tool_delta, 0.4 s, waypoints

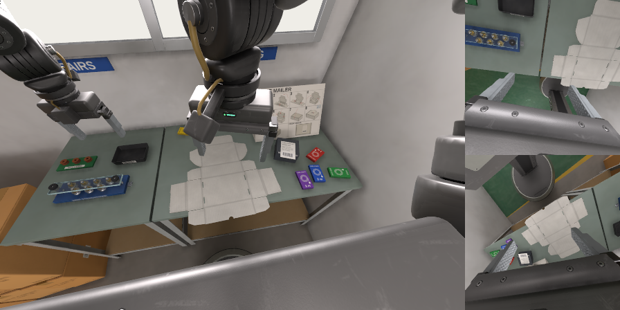R -1 236 192, 0 100 0, -99 0 13, 110. L -390 324 332, 2 100 2, 100 -2 7, 106. Base. Head -10 52. Camera 713, 0 79 61, 100 0 0

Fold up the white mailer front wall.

R500501500500500605500 L493533548493509535472 B500500499
